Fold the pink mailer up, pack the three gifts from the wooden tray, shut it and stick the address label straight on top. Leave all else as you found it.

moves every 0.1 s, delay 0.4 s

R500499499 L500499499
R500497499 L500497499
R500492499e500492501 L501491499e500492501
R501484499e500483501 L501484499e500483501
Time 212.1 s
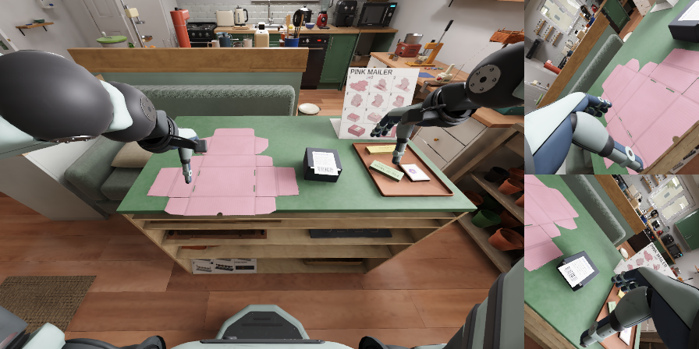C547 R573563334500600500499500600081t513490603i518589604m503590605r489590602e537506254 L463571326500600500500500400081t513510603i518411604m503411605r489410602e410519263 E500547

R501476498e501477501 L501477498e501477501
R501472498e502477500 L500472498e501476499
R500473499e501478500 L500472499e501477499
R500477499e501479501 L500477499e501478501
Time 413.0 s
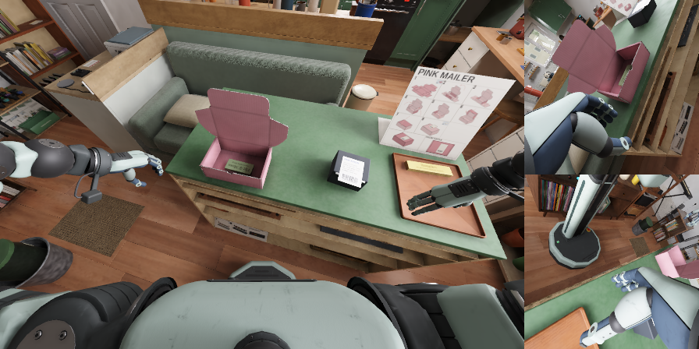C557 R622614297528596505405528487081t513489603i518589604m503590605r489590602e604517253 L424607317500600501436501423036t513485604i517436605m503436605r489436602e376569243 E500557

hold
hold
hold
hold
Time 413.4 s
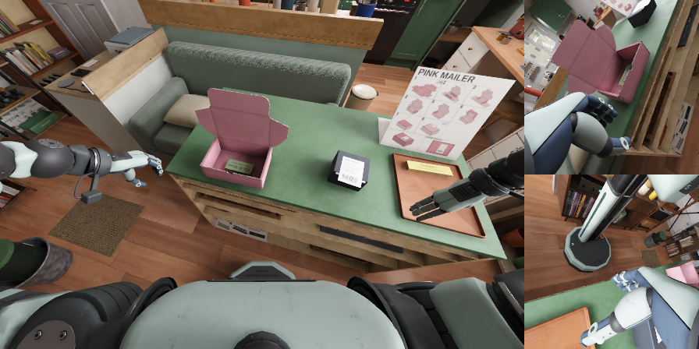C557 R623615297530595508408531474081t513489603i518589604m503590605r489590602e602516256 L424607317500600501436501423036t513485604i517436605m503436605r489436602e376569243 E500557

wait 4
L500499499
hold
hold
L486509486499513502500e500500487
Re501500501 L471519473499525504500e501482471
L464523466499531505500e502477470
L459526461498536507500e503476479
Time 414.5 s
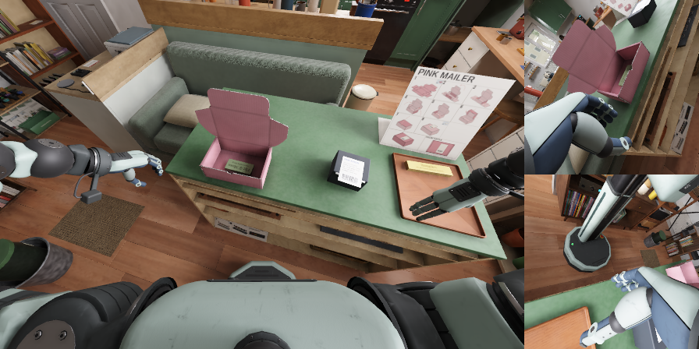C557 R623615297530595508408531475081t513489603i518589604m503590605r489590602e602516256 L424607317500600501436501423036t513485604i517436605m503436605r489436602e376569243 E500557

L454528457498541508500
L457527459498539506500
L463525464498534505500
L467523468498530505500e500494505
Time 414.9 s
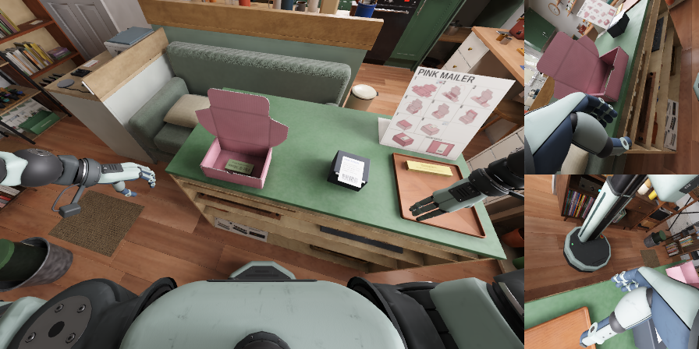C557 R623614297530595508408531475081t513489603i518589604m503590605r489590602e602516256 L416613309497600500419497441036t513485604i517436605m503436605r489436602e376567236 E500557

L476518475498521504500e504478505
L486510485499512503500e508464505
L493505491499508502500e512457509
L494504493499507502500e515456514
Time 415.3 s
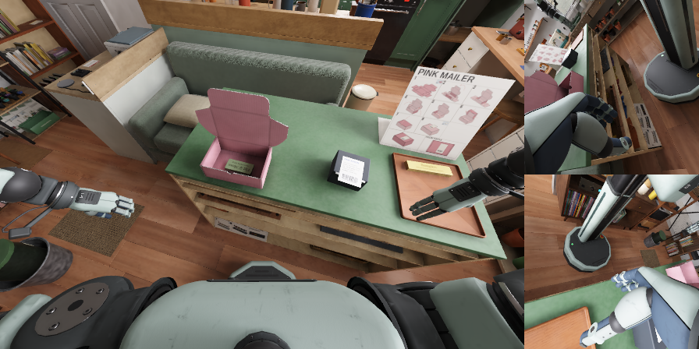C557 R623614297530595508408531475081t513489603i518589604m503590605r489590602e602516256 L398624293488599502401489491036t513485604i517436605m503436605r489436602e377561232 E500557

L494505493499507501500e516461516
L493505492500507501500e515468516
L493505491500507501500e515474517
L493505492500507501500e515477519
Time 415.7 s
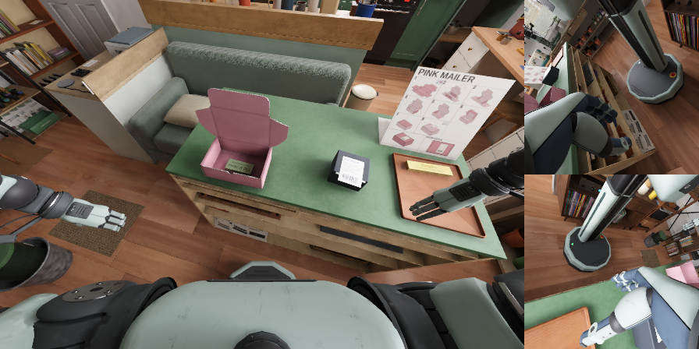C557 R623614297530595508408531475081t513489603i518589604m503590605r489590602e602516256 L392628288485599503402485509036t513485604i517436605m503436605r489436602e380548235 E500557

L493505492500507501500e515480521
L495503494500505501500e512486517
L497501496e507493509
Le502499503
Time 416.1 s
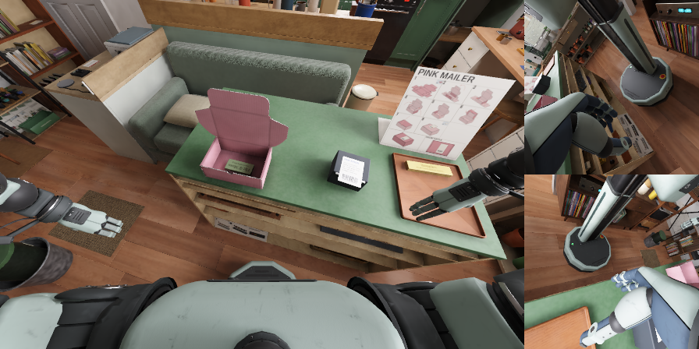C557 R623615297530595508408531475081t513489603i518589604m503590605r489590602e602516256 L389630285484599504403484519036t513485604i517436605m503436605r489436602e387534241 E500557

hold
L500500499
hold
hold
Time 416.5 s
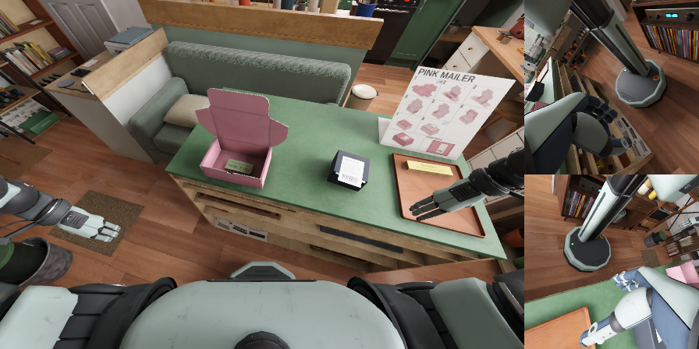C557 R623615297530595508408531475081t513489603i518589604m503590605r489590602e602516256 L387632283483598504405483525036t513485604i517436605m503436605r489436602e391528248 E500557

hold
hold
hold
hold
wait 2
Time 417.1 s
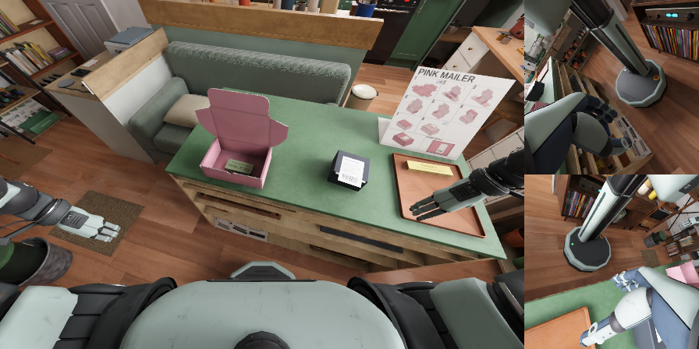C557 R623614297530595508408531475081t513489603i518589604m503590605r489590602e602516256 L387632283483598504405483525036t513485604i517436605m503436605r489436602e391528248 E500557

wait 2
R509502511502512501500t500506501i500498500m500498500r500498500
R519505523503525503500t500510501i500495501m500495500r500494500
R525508529504531505500t500509501i500493501m500491500r500491500
R525508529504531505500t500507500i500493500m500489500r500490500
R524507529504531504500t500504500i500494500m500495500r500495500e519523503
R523506528504531503500t500502500i500497500m501500500r500496500e512519508
R523507528504531503500t500508501i500496501m500498500e509518511
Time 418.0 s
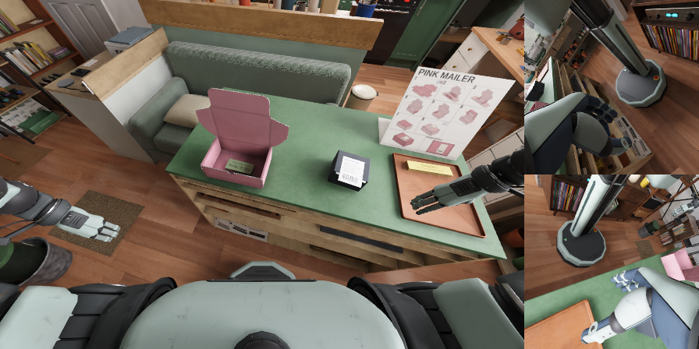C557 R627615301529596505405529491081t513494604i518587605m503588605r489588602e607520256 L387632283483599505405483525036t513485604i517436605m503436605r489436602e392528248 E500557

R523507528504531504500t500501500i500498500e508518513
R524507528504531504500e506517516
R524507528504530504500t500497500e504517518
R524507528505530504500e502519521
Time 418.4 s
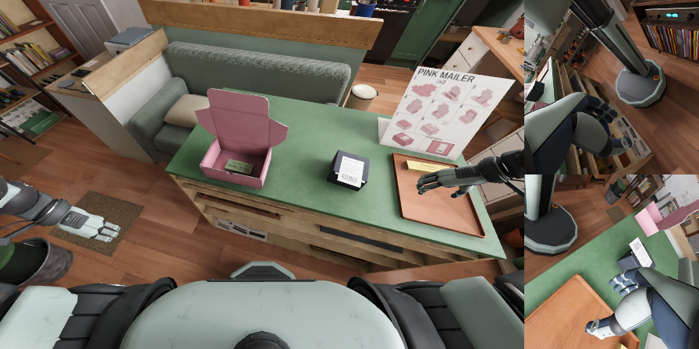C557 R636619314524597498409523536066t513501604i518579605m503580605r489579602e615530257 L386632283483598505405483525036t513485604i517436605m503436605r489436602e391528248 E500557

R524506528505531503500t500499500e499519525
R524506528504532503500e498521527
R524505529504531503500e496523528
R524506528505531504500e496527527
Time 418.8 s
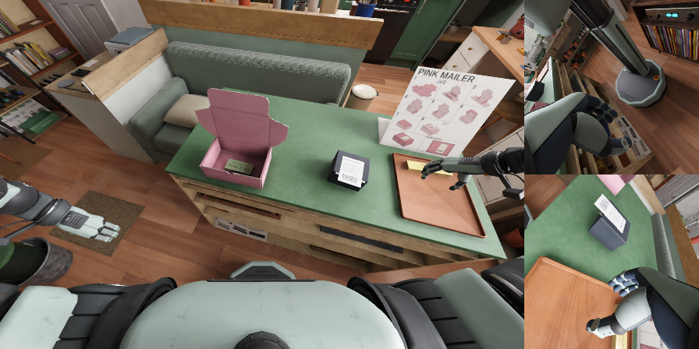C557 R646622326516599494433515572062t513503604i518577605m503577605r489578602e618537263 L386632283483598504405483525036t513485604i517436605m503436605r489436602e391528248 E500557

R523507528505531504500e494528525
R523507528505531504500e495531522
R520505526504529503500e495526518
R512503515503519502500e496516511
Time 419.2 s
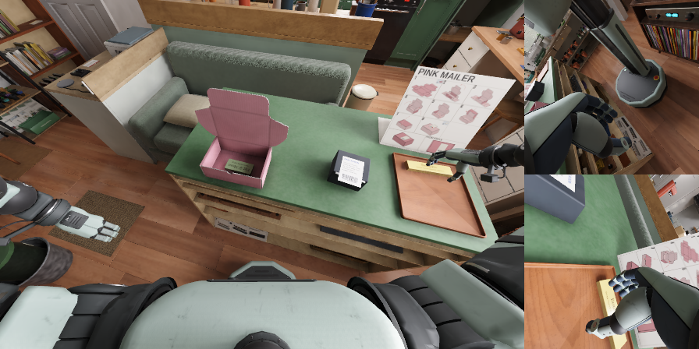C557 R656625338508600495470508595063t513502605i518577605m503577605r489578602e617546273 L386632283483598504405483525036t513485604i517436605m503436605r489436602e391528248 E500557

R504500505
hold
hold
hold
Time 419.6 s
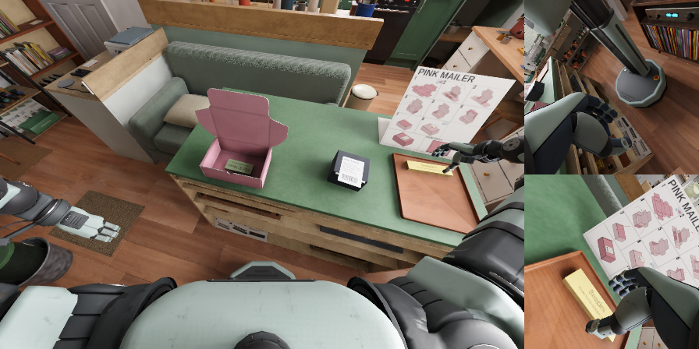C557 R665628349501600499513501599063t513502604i518577605m503577605r489578602e615558282 L386632283483598504405483525036t513485604i517436605m503436605r489436602e391528248 E500557

hold
R487489487500493500500
R473478474500487500500
R466470465500485500500
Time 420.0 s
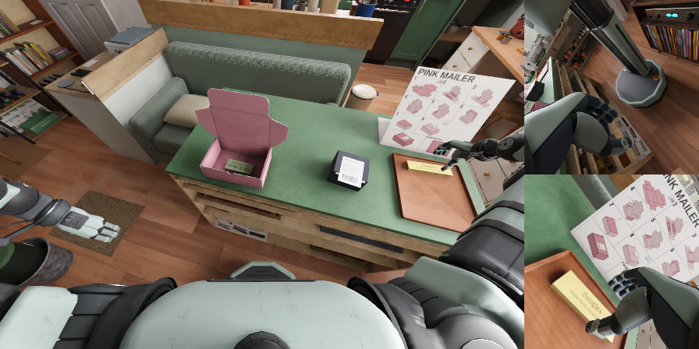C557 R666628351500600500520500598063t513502604i518577605m503577605r489578602e615559283 L387632283483598505405483525036t513485604i517436605m503436605r489436602e391528248 E500557

R466470463500485500500
R467471464500485500500
R467472466500484501500
R468472466499484501500e486464479
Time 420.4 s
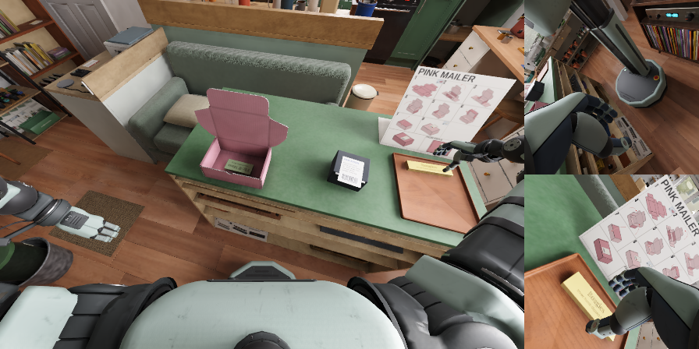C557 R661625346500600500511500599063t513502604i518577605m503577605r489578602e612550283 L386632282483598504405483525036t513485604i517436605m503436605r489436602e391528247 E500557

R468472465499484501500e492458457
R466472465500484501500e497458437
R466473467500485501500e499467432
R477483478499490501500e500483454
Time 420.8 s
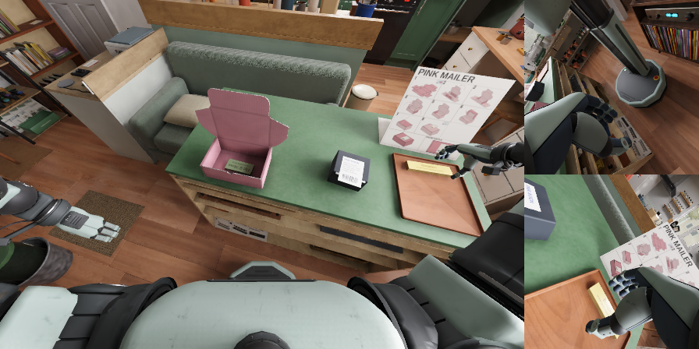C557 R648612332500600501490499599063t513502604i518577605m503577605r489578602e604533280 L387632283483598505405483525036t513485604i517436605m503436605r489436602e391528248 E500557

hold
R500500500499499500500
hold
hold
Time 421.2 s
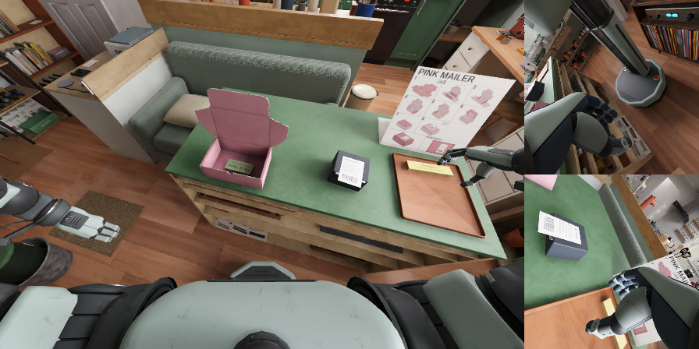C557 R635601319500600501469499595063t513502604i518577605m503577605r489578602e602517258 L387632283483598505405483525036t513485604i517436605m503436605r489436602e391528248 E500557

R501499498
R504498498501502500500
R509498499503504499500e505503491
R514498499504505499500e508504485
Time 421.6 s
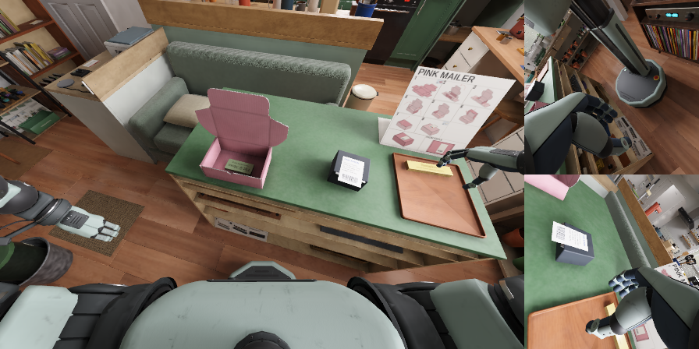C557 R633600317500600500465500594063t513502604i518577605m503577605r489578602e602515253 L386632283483598504405483525036t513485604i517436605m503436605r489436602e391528248 E500557

R518498498505507499500e511506482
R522498497505509498500e512507479
R524499496506510498500e514510476
R526500496506511499500e516514474
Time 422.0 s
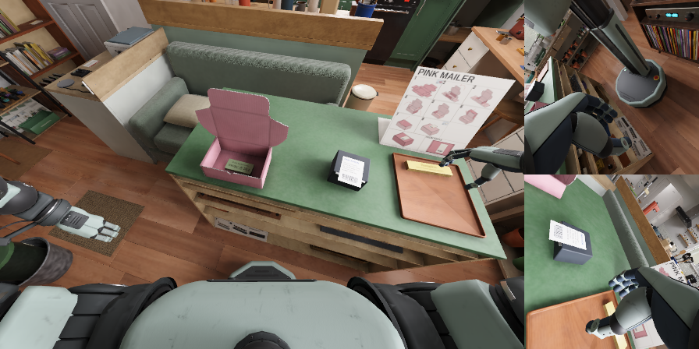C557 R635599317501600502468499595063t513502604i518577605m503577605r489578602e603516252 L387632283483598505405483525036t513485604i517436605m503436605r489436602e392528248 E500557

R527502495506512499500e517518473
R527505495505513500500e517522473
R524507496504512501500e518526474
R520510497504512501500e518529476
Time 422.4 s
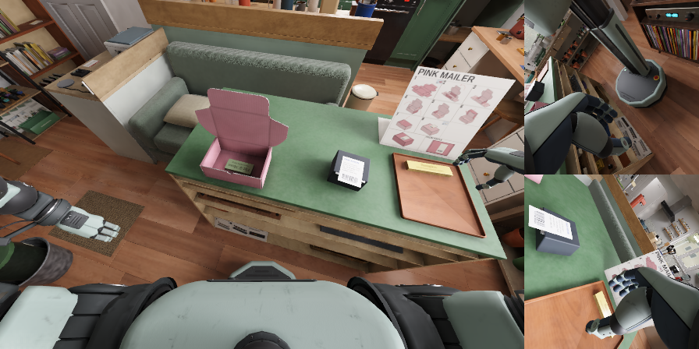C557 R644598316503600509479492597063t513502604i518577605m503577605r489578602e608519243 L387632283483598504405483525036t513485604i517436605m503436605r489436602e391528248 E500557

R516512498503511502500e518532479
R511514500501509503500e517535484
R506514503500507503500e516537489
R499514506499506504500e515537495
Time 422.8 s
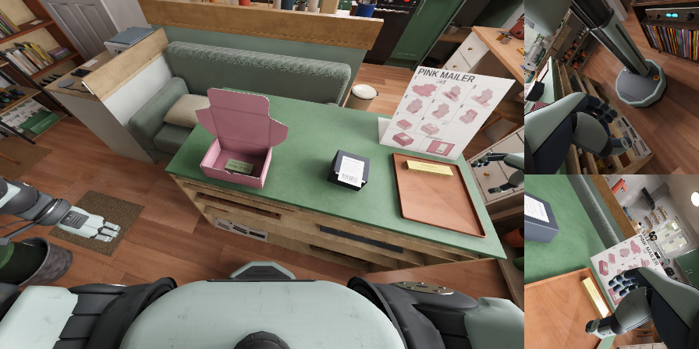C557 R655600315505599516497485599063t513502604i518577605m503577605r489578602e616528232 L387632283483598504405483525036t513485604i517436605m503436605r489436602e391528248 E500557

R494512509498503504500e514537500
R488510511497501504500e512534506
R484506512496499503500e510532511
R481501512495497502500e508527513
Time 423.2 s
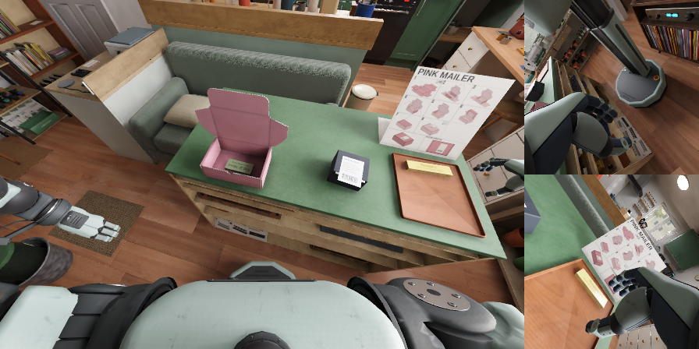C557 R660606315504598518511482598063t513502604i518577605m503577605r489578602e623542225 L386632283483598504405483525036t513485604i517436605m503436605r489436602e391528248 E500557

R478497512495494501500e507524518
R478494511495493501500e506521519
R478492509496493500500e504517521
R479489507496492499500e503513519
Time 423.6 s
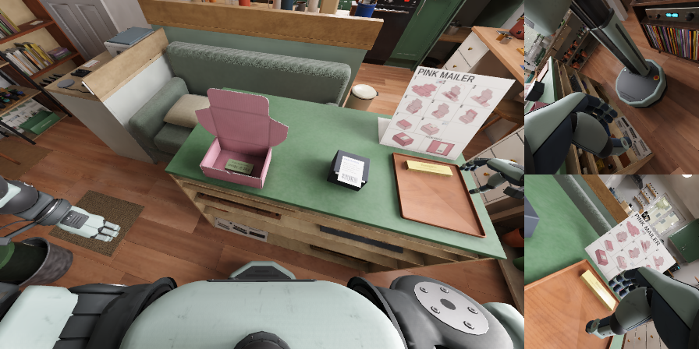C557 R656611320498599514514487598063t513502604i518577605m503577605r489578602e628557226 L386632283483598504405483525036t513485604i517436605m503436605r489436602e391528248 E500557

R481487506496492498500e501507521
R484487504497493498500e501505519
R486488502497494498500
R489489501498495498500
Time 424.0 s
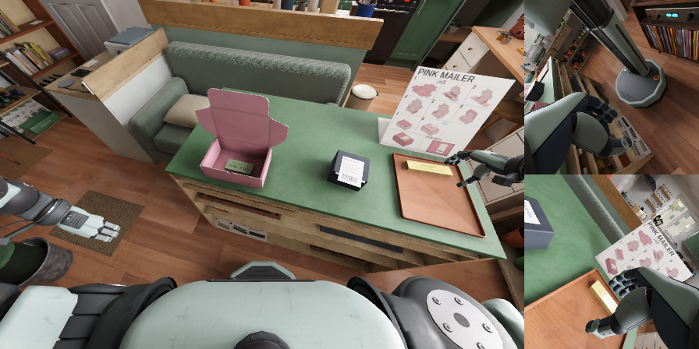C557 R647609324496600507506493600063t513502604i518577605m503577605r489578602e630566234 L386632283483598504405483525036t513485604i517436605m503436605r489436602e391528248 E500557

R491491500498496498500
R494494499499497499500
R497497499
hold
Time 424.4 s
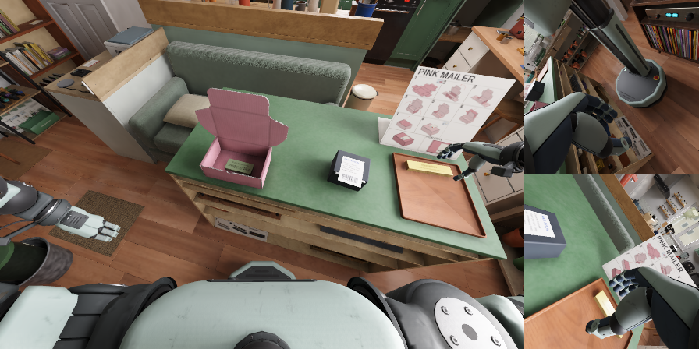C557 R640604326498600502495498600063t513502604i518577605m503577605r489578602e631568241 L387632283483598504405483525036t513485604i517436605m503436605r489436602e391528248 E500557

hold
R513513512500503500500
R527526525500507500500
R534534533500509500500
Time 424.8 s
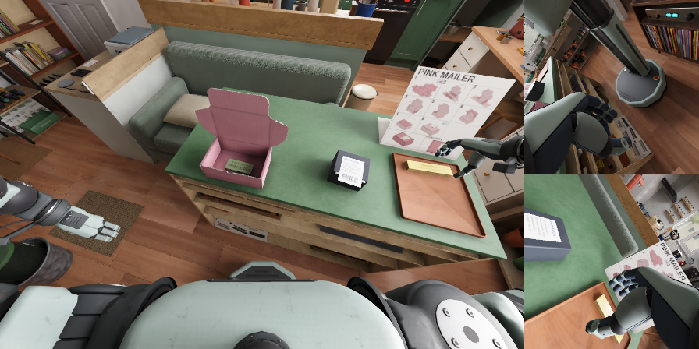C557 R638602327500600500491500600063t513502604i518577605m503577605r489578602e631568243 L387632283483598504405483525036t513485604i517436605m503436605r489436602e391528248 E500557

R535534533500510500500
R534533532500510500500
R532530529501509499500
R523522521501506499500
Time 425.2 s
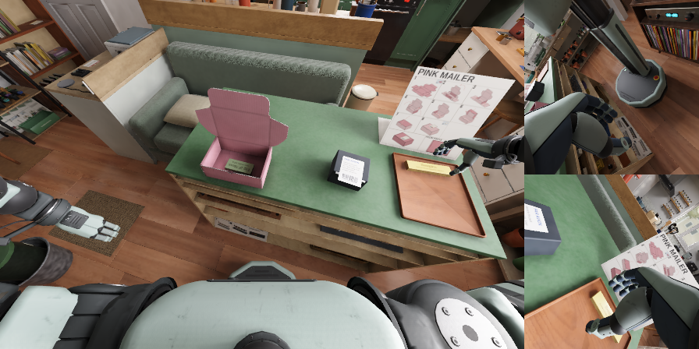C557 R645609333500600500497500600063t513502604i518577605m503577605r489578602e630569248 L387632283483598505405483525036t513485604i517436605m503436605r489436602e391528248 E500557

R514513512500504499500
R509508508500503499500
R508506507500503499500
R507508507500502500500e489494522
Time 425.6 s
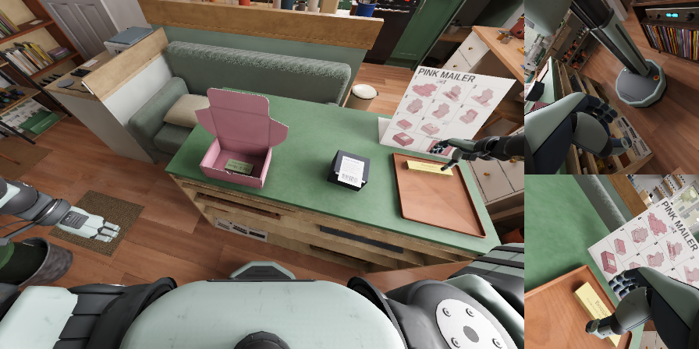C557 R658622346499600500510500600063t513502604i518577605m503577605r489578602e626573264 L386631283483598504405483525036t513485604i517436605m503436605r489436602e391528248 E500557

R507507507500502500500e485492525
R508507507501503499500
R508507507501503499500
R507505503
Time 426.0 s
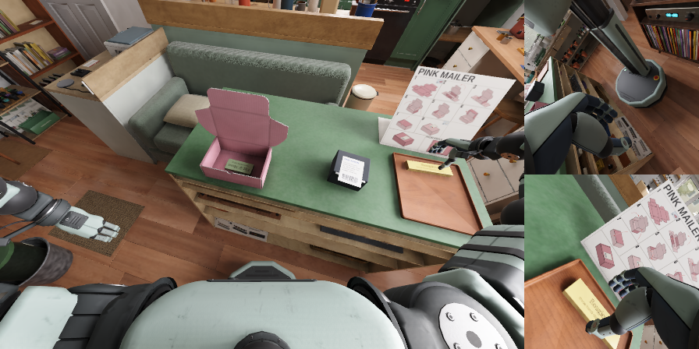C557 R662626350499600499514501599063t513502604i518577605m503577605r489578602e622572274 L386631283483598505405483525036t513485604i517436605m503436605r489436602e391528248 E500557

hold
hold
hold
hold
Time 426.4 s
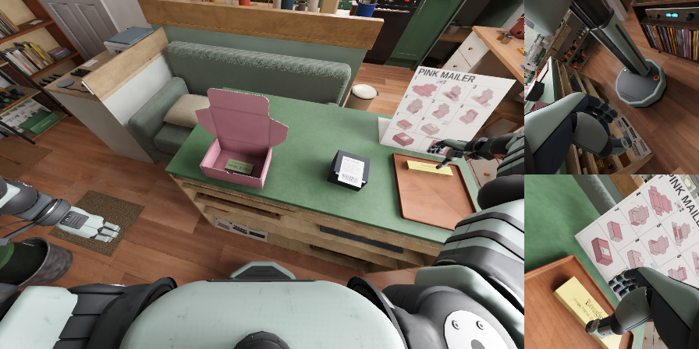C557 R666630353500600500517500599063t513502604i518577605m503577605r489578602e616571283 L386632283483598504405483525036t513485604i517436605m503436605r489436602e391528248 E500557

R501517495499502500500e506509491
R503533492500504500500e512518484
R504536493e507520488
R502527496e500516499
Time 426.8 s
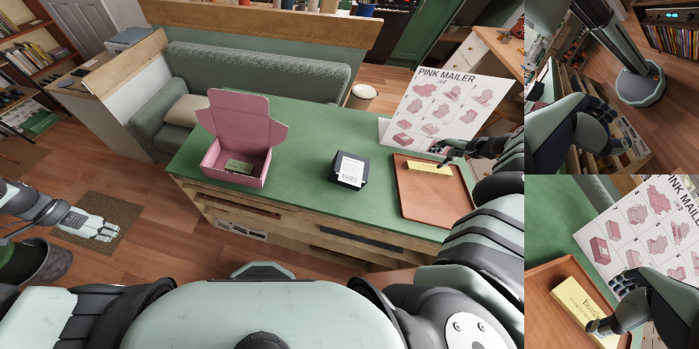C557 R666630353500600500517500599063t513502604i518577605m503577605r489578602e614571285 L386632283483598505405483525036t513485604i517436605m503436605r489436602e391528248 E500557

R498515499e496510503
R498504499500500500500e498503502
Re499500501
hold
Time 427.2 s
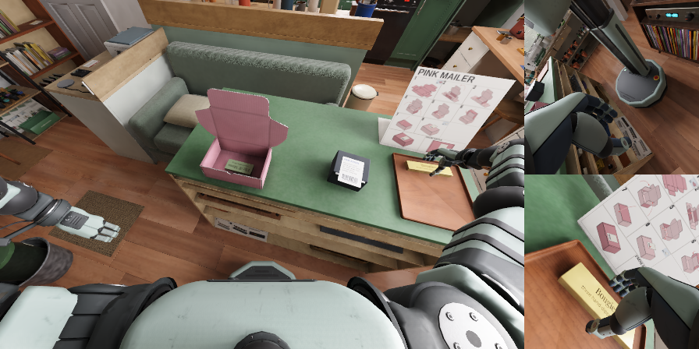C557 R667642351500600500521500598063t513502604i518577605m503577605r489578602e617576281 L386632283483598505405483525036t513485604i517436605m503436605r489436602e391528248 E500557

Rt500502500i500497500m500498500r500498500
Rt500505500i500494500m500495500r500495500
Ri500494500r500495500
Rt500505500i500494500m500495500r500495500
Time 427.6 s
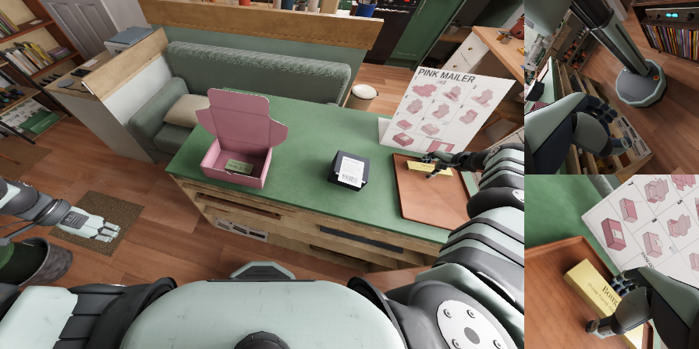C557 R667644351500600500521500598063t513502604i518577605m503577605r489578602e617579281 L387632283483598504405483525036t513485604i517436605m503436605r489436602e391528248 E500557

Rt500505500i500494500m500495500r500495500
Ri500494500m500495500r500495500
Rt500504500i500495500m500495500r500495500
Rt500504500i500495500m500495500r500495500
Rt500504500i500495500m500495500r500495500
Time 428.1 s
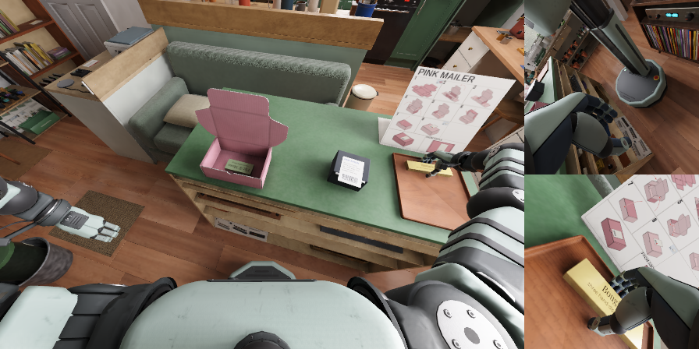C557 R667644351500600500521500598053t513506604i518571605m503572605r489573602e617579281 L387632283483598504405483525036t513485604i517436605m503436605r489436602e391528248 E500557

Rt500504500m500495500r500495500
Rt500499500i500501500m500495500r500495500
Rm500495500r500498500
Rt500509499i500496499m500499499
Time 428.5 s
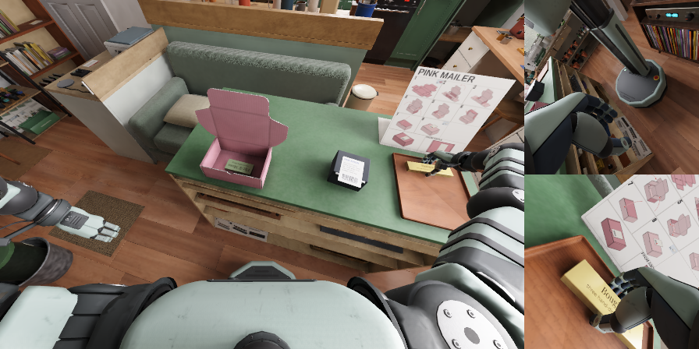C557 R667644351500600500521500598043t513511604i518565605m503567605r489567602e617579281 L387632283483598504405483525036t513485604i517436605m503436605r489436602e391528248 E500557

Rt501519497i499490498m500498499r500499500
Rt501527494i499486497m500496498r500497499
Rt501524495
Ri500486498m501493499r501496499
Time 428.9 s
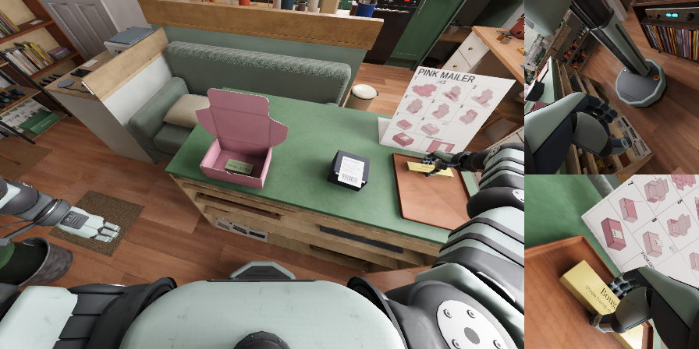C557 R667644351500600500521500598041t513510605i518564605m503562605r489562602e617579281 L387632283483598504405483525036t513485604i517436605m503436605r489436602e391528248 E500557

Rt501523495
hold
R499496499
R499481499
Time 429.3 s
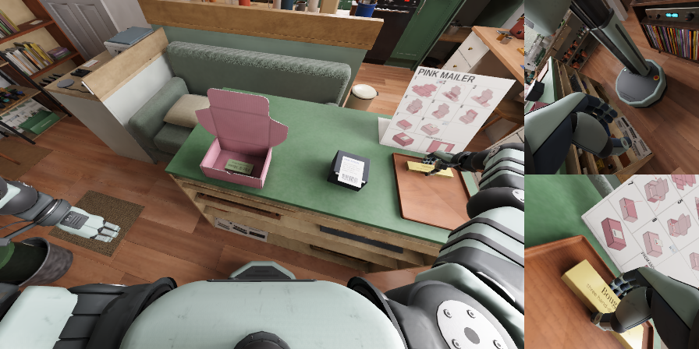C557 R667644351500600500521500598037t513513604i517562605m503563605r489563602e617579281 L386632283483598504405483525036t513485604i517436605m503436605r489436602e391528248 E500557

R500463499
R499452498
R497452498
R488457497
R478462497500499500500
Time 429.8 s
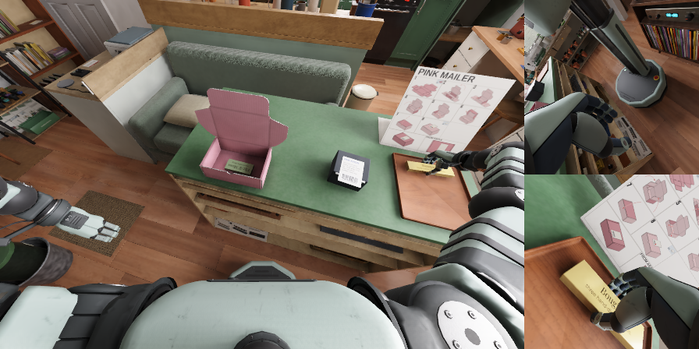C557 R667642351500600500521500598037t513513604i518562606m504562605r490562602e617577281 L386632282483598504405483525036t513485604i517436605m503436605r489436602e391528248 E500557

R469473494500498500500
R461486493
R456495493499498500500e512510473
R447497494500497500500
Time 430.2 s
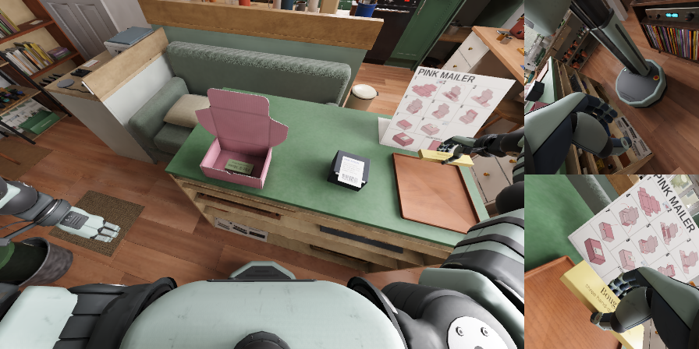C557 R666623351500600500521500598037t513513604i518562606m504562605r490562602e620567277 L387632282483598504405483525036t513485604i517436605m503436605r489436602e391528248 E500557

R440498493500497500500
R435498492500497500500
R434498491499497501500
R434498491500497501500
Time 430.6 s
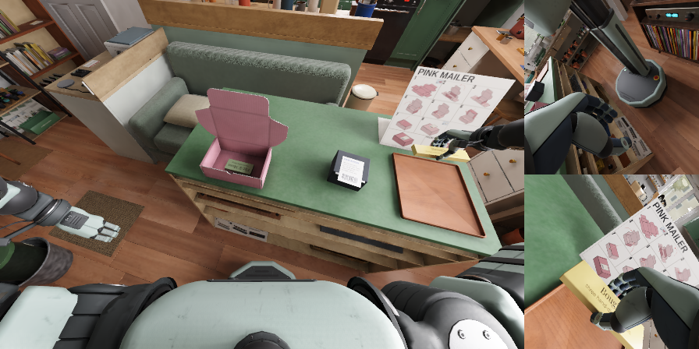C557 R651616349500600500519500598037t513513604i518562606m504562605r490562602e626568264 L386632283483598505405483525036t513485604i517436605m503436605r489436602e391528248 E500557

R435498491500497500500
R435498491500497500500
R435498492499497501500
R435497492499497501500
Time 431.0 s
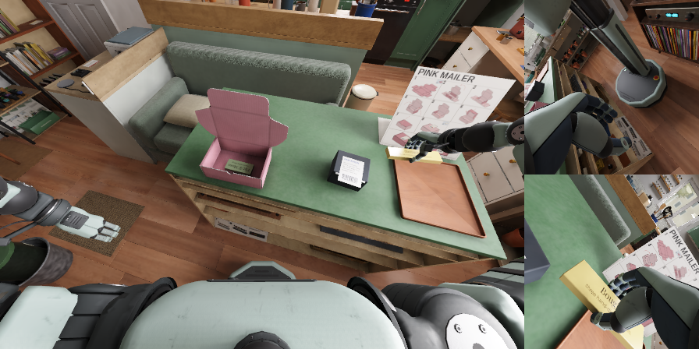C557 R626615346500600500515500599037t513513604i518562606m504562605r490562602e628569257 L386632283483598504405483525036t513485604i517436605m503436605r489436602e391528248 E500557

R436497492500497500500e487486531
R436498491500497500500e482476534
R436498491500497500500e476467536
R436497491500497500500e468460538
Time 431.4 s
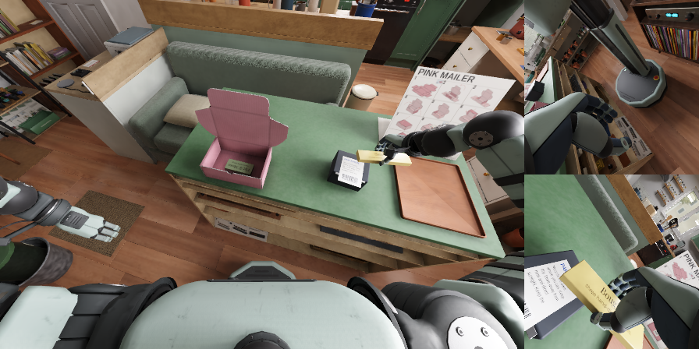C557 R598615343500600500511500599037t513513604i518562606m504562605r490562602e627568262 L387632283483598504405483525036t513485604i517436605m503436605r489436602e391528248 E500557

R437497492500498500500e458454538
R437497492499498500500e448450535
R437498493499498500500e439448529
R437498498500497500500e434457525
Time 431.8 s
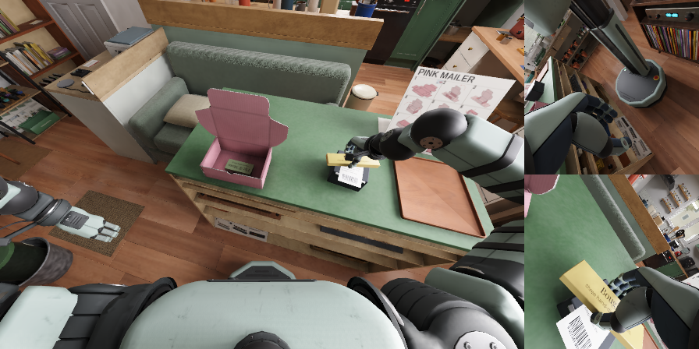C557 R571614340500600500506500600037t513513604i518562606m504562605r490562602e620559276 L387632283483598504405483525036t513485604i517436605m503436605r489436602e391528248 E500557

R438499504501497500500
R438501511500497501500
R439502517500497501500
R440502520
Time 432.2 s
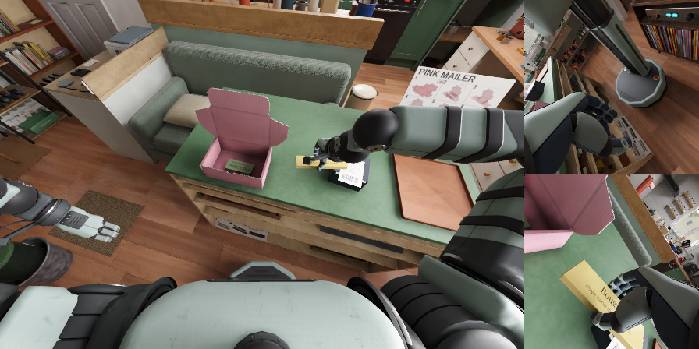C557 R545613337500600499503501600037t513513604i518562606m504562605r490562602e599538290 L387632283483598504405483525036t513485604i517436605m503436605r489436602e392528248 E500557

R441502520501497500500
R459501513
R483500504t500524495r499497500
R500498499500500501500
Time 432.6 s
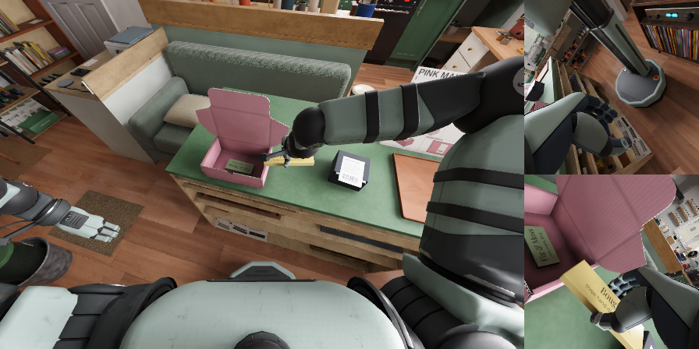C557 R519614341500600499498501600037t513513604i518562606m504562605r490562602e573532299 L387632283483598504405483525036t513485604i517436605m503436605r489436602e392528248 E500557

hold
hold
hold
hold
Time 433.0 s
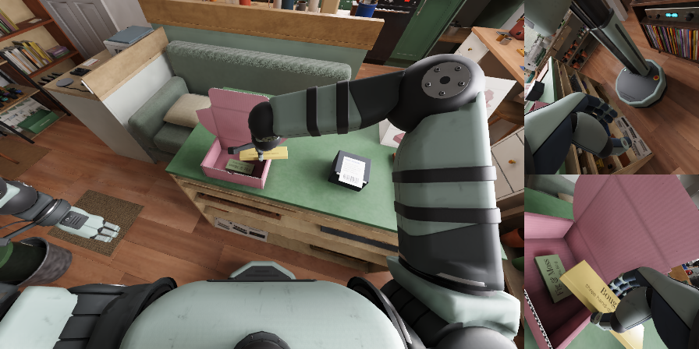C557 R502615347501600500496500600037t513513605i518562606m504562605r490562602e557534302 L387632282484599504405483525036t513485604i517436605m503436605r489436602e393528247 E500557

B500502499
B500508495
B501518488
B502529481
